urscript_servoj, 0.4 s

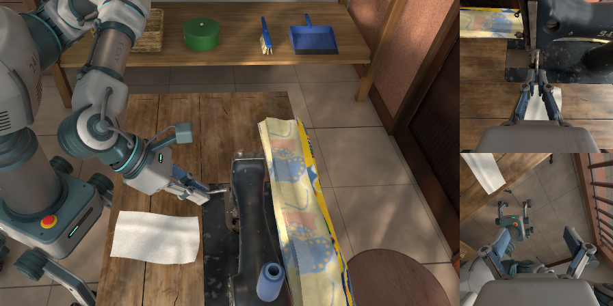R joints 164 55 -101 99 -55 115 -130, 446 -302 1017, 0 0 -100, 0 -100 0, 96. L joints 149 -6 -116 83 89 -83 111, 631 -48 867, 62 32 -71, 47 -88 0, 6. Torso joints 95. Camera 813 -374 1401, -24 61 -75, 91 41 4
servoj([2.8592, 0.9553, -1.7632, 1.7325, -0.9528, 2.0134, -2.2737]) # right
rq_move(0) # right
servoj([2.6080, -0.1034, -2.0228, 1.4471, 1.5526, -1.4487, 1.9353]) # left
rq_move(240) # left
set_torso([0.095])

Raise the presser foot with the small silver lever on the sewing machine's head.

servoj([2.8557, 0.9540, -1.7649, 1.7305, -0.9549, 2.0117, -2.2760]) # right
servoj([2.6132, -0.1027, -2.0211, 1.4459, 1.5472, -1.4526, 1.9338]) # left
rq_move(194) # left
